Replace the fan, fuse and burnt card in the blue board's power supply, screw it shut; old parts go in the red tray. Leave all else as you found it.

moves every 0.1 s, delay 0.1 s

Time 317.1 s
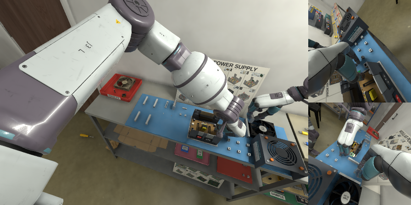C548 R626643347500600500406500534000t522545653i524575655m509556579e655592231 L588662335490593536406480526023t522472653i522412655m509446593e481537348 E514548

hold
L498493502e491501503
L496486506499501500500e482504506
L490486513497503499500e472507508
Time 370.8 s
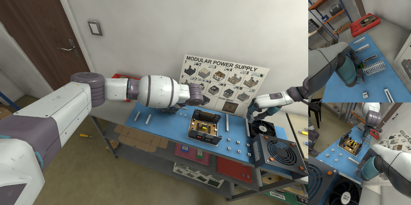C548 R626643347500600500406500534000t522545653i524575655m509556579e656592231 L518670376501600509596501473009t524464633i527423636m509446583e437593345 E514548

L499491495e498494502
L499490494e498490504
L499490494e498488504
L499491494e499489504
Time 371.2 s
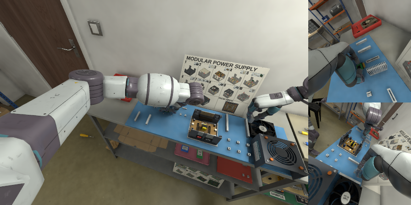C548 R626643347500600500406500534000t522545653i524575655m509556579e656592232 L518667374501600509596501473009t524464633i527423636m509446583e436591346 E514548

L500492496e499491503
Le500496502
hold
hold
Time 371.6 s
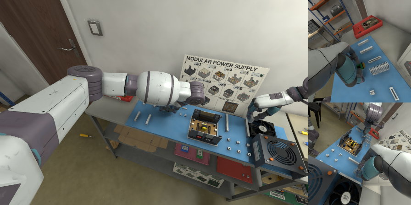C548 R626643347500600500406500534000t522545653i524575655m509556579e655592232 L518664373501600509596501473009t524464633i527423636m509446583e436587347 E514548

hold
hold
L500500499500505500500
L500499499500510500500
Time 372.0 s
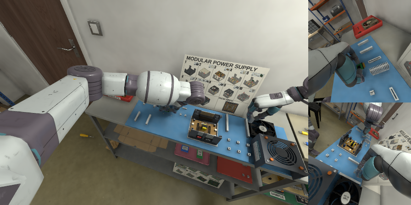C548 R626643347500600500406500534000t522545653i524575655m509556579e656592231 L518664373501600509596501473009t524464633i527423636m509446583e436587347 E514548

L500499499500515500500
L499499499500518500500
L500500498499520500500e488486503
L500498499499520500500
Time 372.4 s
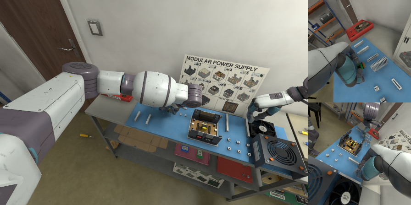C548 R626643347500600500406500534000t522545653i524575655m509556579e656592231 L518664372503600508586501449009t524464633i527423636m509446583e431583348 E514548

L500498499500519500500
L500500498500519500500
L500499498500520500500e486486502
L499499499500520500500
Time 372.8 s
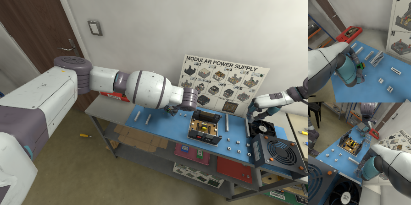C548 R626643347500600500406500534000t522545653i524575655m509556579e656592231 L518663371504600506568502427009t524464633i527423636m509446583e426578349 E514548

L500498499500520500500
L500499499499520500500
L500499498499520500500e484487499
L500499499500519500500
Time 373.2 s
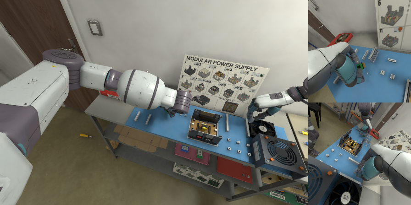C548 R626643347500600500406500534000t522545653i524575655m509556579e656592231 L518663371505600504545502411009t524464633i527423636m509446583e420573349 E514548

L500498499500519500500
L500499499499520500500e482488498
L500499499499520500500
L500499499499520499500
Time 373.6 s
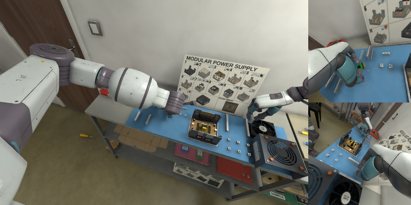C548 R626643347500600500406500534000t522545653i524575655m509556579e656592231 L519662370505600502518501402009t524464633i527423636m509446583e413568349 E514548

L499499499499520499500e481489496
L500498499500520499500
L500498499500519500500
L500499499499519500500e485489496
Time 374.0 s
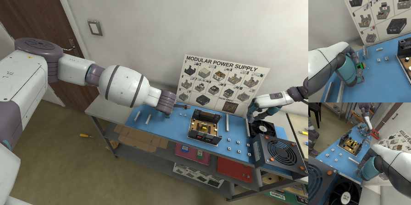C548 R626643347500600500406500534000t522545653i524575655m509556579e656592231 L519662369505600500490501401009t524464633i527423636m509446583e406563347 E514548

L501499500499520500500
L501499499500520500500
L502499499501520501500e490489497
L502499499501519501500
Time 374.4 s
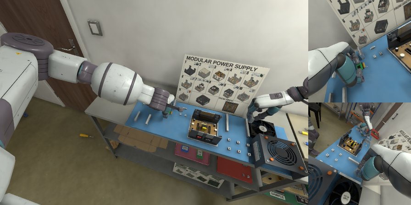C548 R626643347500600500406500534000t522545653i524575655m509556579e656592231 L519662369503600500462501407009t524464633i527423636m509446583e402559346 E514548

L502499499501519501500
L502500498501520501500e495487499
L502499499502520501500
L502498500502518501500
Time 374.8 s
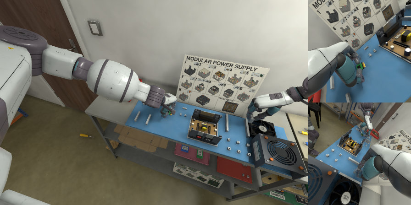C548 R626643347500600500406500534000t522545653i524575655m509556579e656592232 L520661368501600502438502422009t524464633i527423636m509446583e400554346 E514548

L501499500501511501500
hold
L500500500499501500500
hold
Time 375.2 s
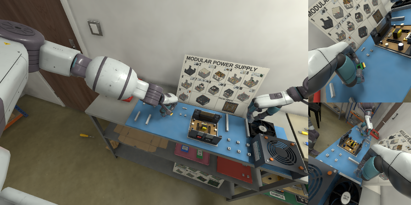C548 R626643347500600500406500534000t522545653i524575655m509556579e655592232 L520661368500600502430502428009t524464633i527423636m509446583e400552346 E514548

hold
L501500499501507500500t501497499i500504498e502492501
L502500499502515501500
L502499499502520502500
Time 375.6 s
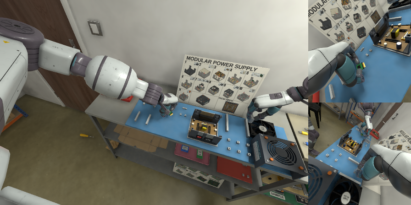C548 R627643347500600500406500534000t522545653i524575655m509556579e656592232 L521661368500600504423502436009t525464633i526424635m509446583e401549346 E514548

L502499498501520502500
L502499499501520502500e507483503
L502499499501520502500e505489502
L502499498501520502500e506490502
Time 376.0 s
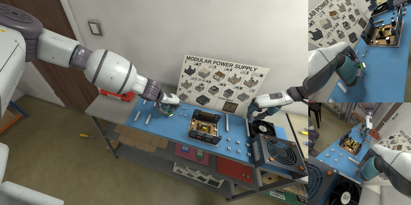C548 R626643347500600500406500534000t522545653i524575655m509556579e655592231 L521661368498600506408501460009t525464633i526424635m509446583e403542347 E514548

L502498499502519501500e509486502
L503498499504519501500e511486503
L503500498505518501500e509489503
L503500498508517500500e501499501
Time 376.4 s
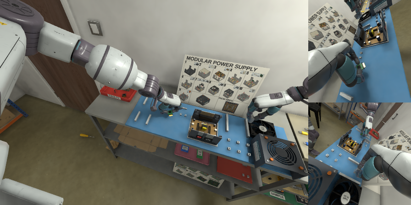C548 R626643347500600500406500534000t522545653i524575655m509556579e656592231 L522661367499599512401501486009t525464633i526424635m509446583e406538348 E514548

L502498499510517499500e497501499
L501498498511517499500
L501498498511516499500
L502499498511516500500
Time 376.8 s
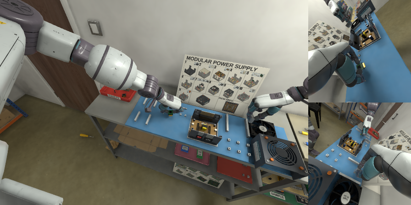C548 R626642347500600500406500534000t522545653i524575655m509556579e656592231 L523660367505597525400503508009t525464633i526424635m509446583e406538348 E514548

L503500498510516500500
L503499499511515499500
L502501499512514498500
L501502501514509496500e476533493
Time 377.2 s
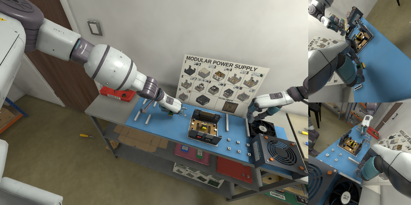C548 R626643347500600500406500534000t522545653i524575655m509556579e655592231 L524659367514591540405501532009t525464633i526424635m509446583e405537348 E514548

L501503504515503495500
L500505506516499493500
L500504507517499493500
L500504507518499492500
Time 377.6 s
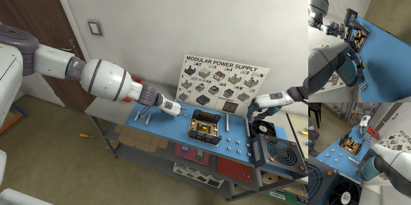C548 R626642347500600500406500534000t522545653i524575655m509556579e656592231 L526660369522579557406501535009t525464633i526424635m509446583e392560341 E514548

L501503508519499492500
L501506507518499492500
L501505506517499492500
L500504505515499494500e488547473
